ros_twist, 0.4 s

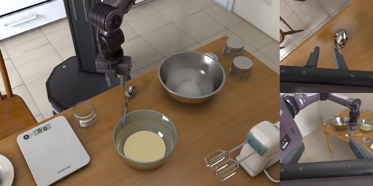R 321 -113 1169, -9 95 -30, 99 7 -9, 110. L 502 348 821, -6 0 -100, -3 100 1, 34. Camera 1225 595 1619, -65 -15 -75, -21 98 -1

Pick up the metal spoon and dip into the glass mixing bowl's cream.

right_twist: {linear: {x: 0.000, y: 0.000, z: 0.000}, angular: {x: 0.00, y: 0.00, z: 0.00}}
right_gripper: {position: 0.110}
left_twist: {linear: {x: 0.037, y: 0.044, z: -0.006}, angular: {x: 0.00, y: -0.02, z: 0.00}}
left_gripper: {position: 0.026}
